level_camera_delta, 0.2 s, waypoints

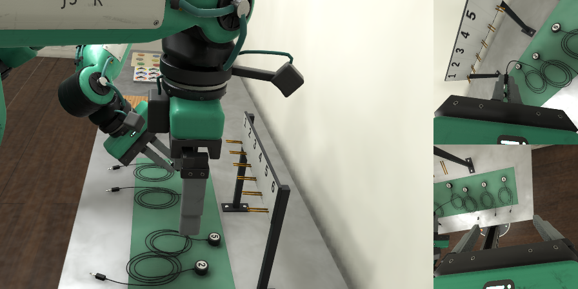R -6 271 377, 0 100 0, 14 0 -99, 110. L -44 423 668, 70 70 15, -59 69 -43, 8. Camera 657, 5 49 87, 99 -11 0

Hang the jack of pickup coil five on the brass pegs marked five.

R500500500500500500500 L523466488521520497492
